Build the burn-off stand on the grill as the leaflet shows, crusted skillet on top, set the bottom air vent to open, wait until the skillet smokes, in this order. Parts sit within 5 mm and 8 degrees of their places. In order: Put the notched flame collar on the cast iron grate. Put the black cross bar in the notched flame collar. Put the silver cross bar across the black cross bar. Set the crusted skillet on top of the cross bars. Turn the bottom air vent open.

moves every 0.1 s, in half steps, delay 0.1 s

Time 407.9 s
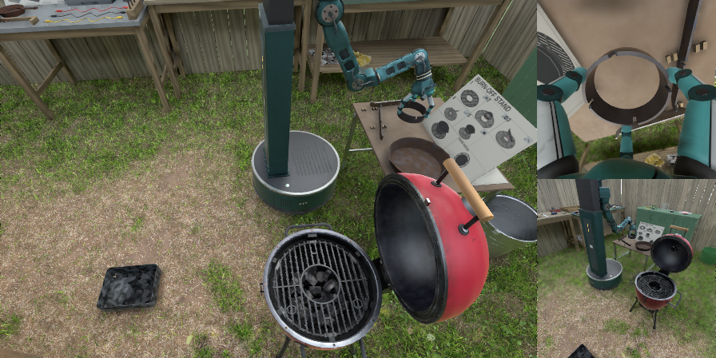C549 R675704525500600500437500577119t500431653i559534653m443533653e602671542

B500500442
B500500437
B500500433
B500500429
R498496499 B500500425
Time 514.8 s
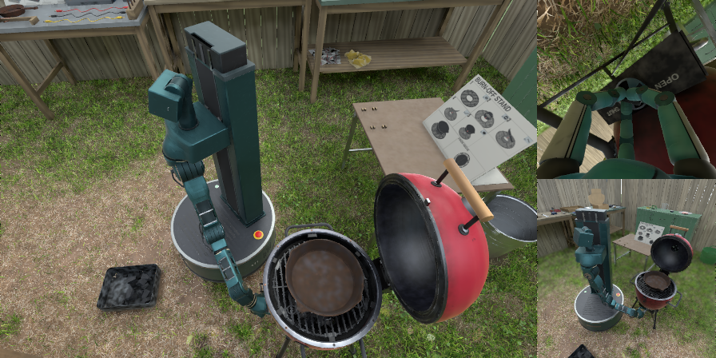C549 R513825338595530492531411532005t500490650i507504649m487507653e436769404

R500500500499498502500t500488502i511507503m495503499
Rt500487502i513507504m494504500
R500500500t500489502i511506503m493504500
Rt500495501i504503502m496502501
Rt500500501i501501500
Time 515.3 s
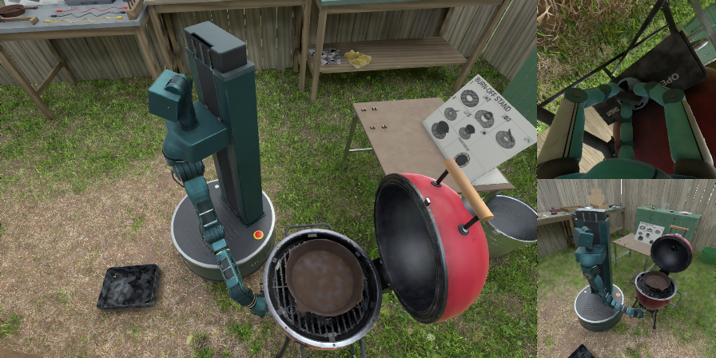C549 R513825338595531492531411533030t500476653i520512653m480511652e437768403

R497500501t500502500
R487498502m501500500
R474494500
R455490501
R440486499
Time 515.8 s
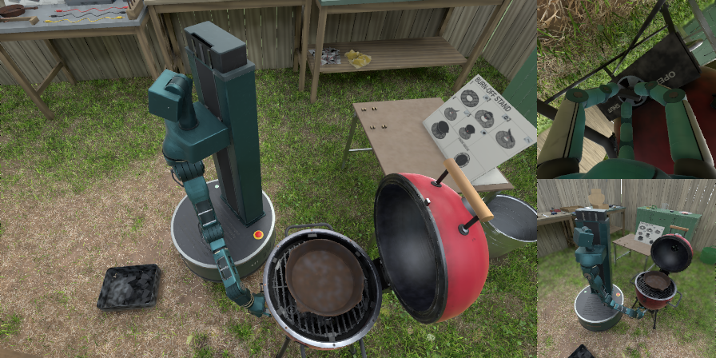C549 R508824338595531492532411533029t500477653i520511652m480511653e434770406

R426484502
R419482502
R422482501
R430484499
R446488500
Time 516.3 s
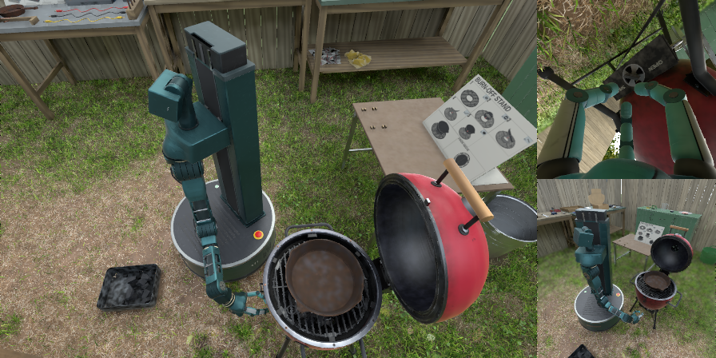C549 R489820338595531492532411533029t500477653i520511652m480511653e428772411

R461492499
R478496501
hold
hold
hold
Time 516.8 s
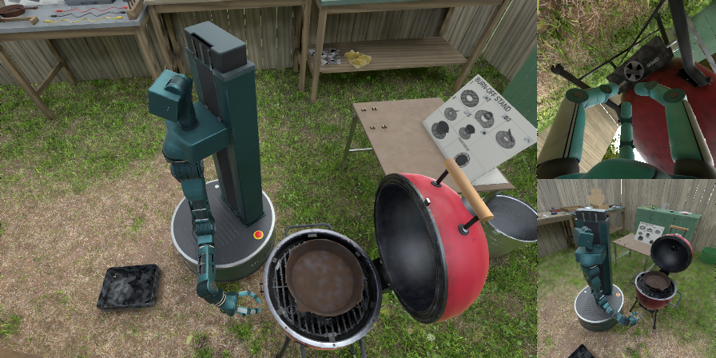C549 R481818338595531492531411533029t500477653i520511652m480511653e425772413

hold
hold
hold
hold
hold
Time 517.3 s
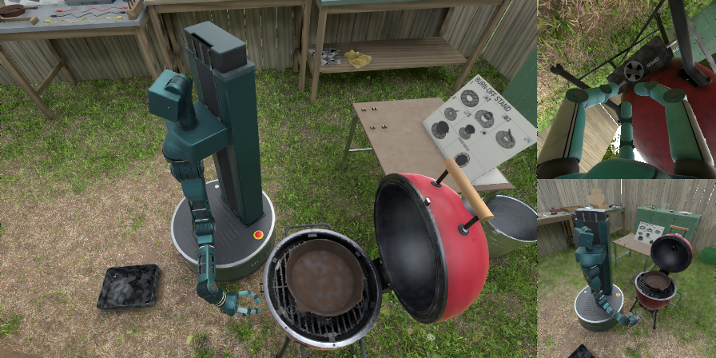C549 R482818338595531492531411533029t500477653i520511652m480511653e425772413

hold
hold
hold
hold
hold
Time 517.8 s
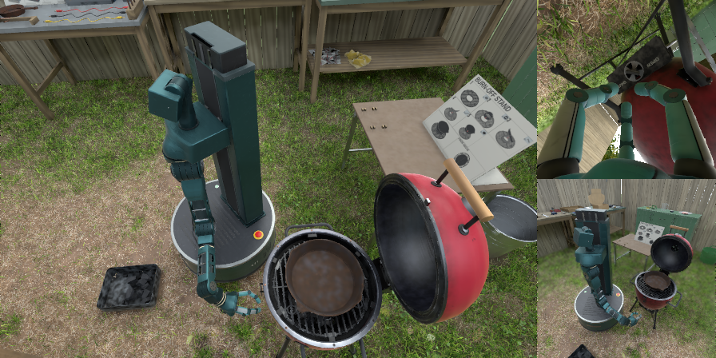C549 R482818338595531492531411533029t500477653i520511652m480511653e425772413

hold
hold
hold
hold
hold
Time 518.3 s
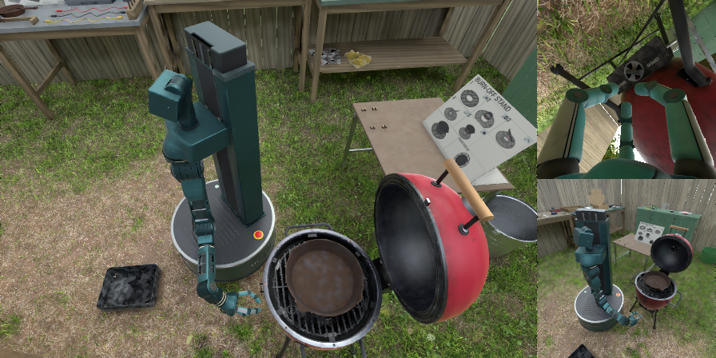C549 R482818338595531492531411533029t500477653i520511652m480511653e425772413

hold
hold
hold
hold
hold
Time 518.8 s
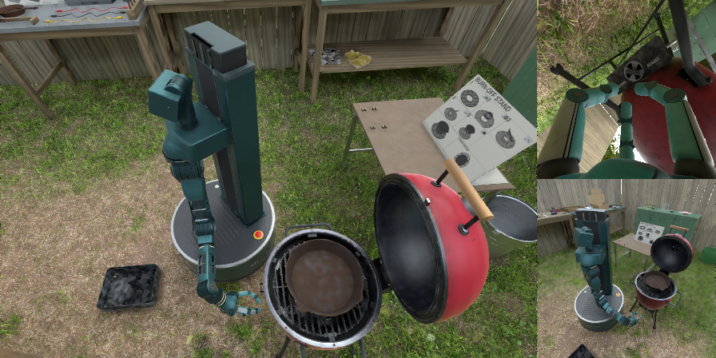C549 R482818338595531492531411533029t500477653i520511652m480511653e425772413

hold
hold
hold
hold
hold
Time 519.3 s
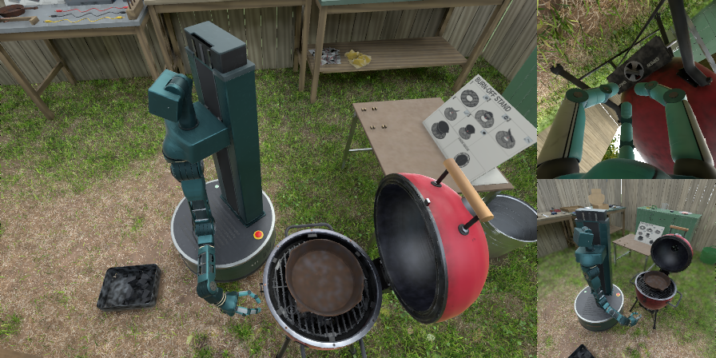C549 R482818338595531492531411533029t500477653i520511652m480511653e425772413

hold
hold
hold
hold
hold
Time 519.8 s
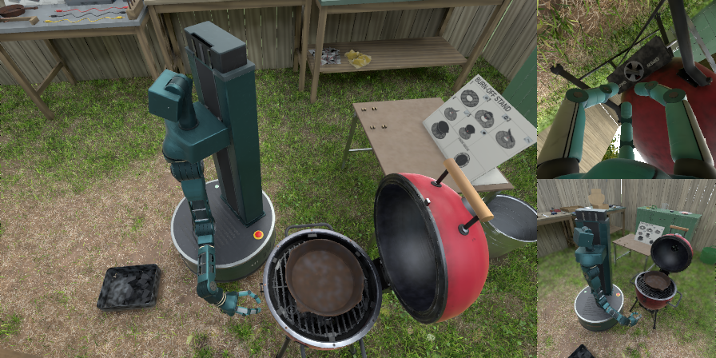C549 R482818338595531492531411533029t500477653i520511652m480511653e425772413

hold
hold
hold
hold
hold
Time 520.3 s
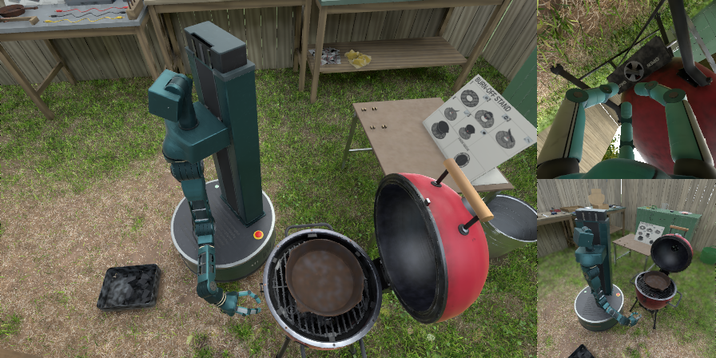C549 R482818338595531492531411533029t500477653i520511652m480511653e425772413

hold
hold
hold
hold
hold
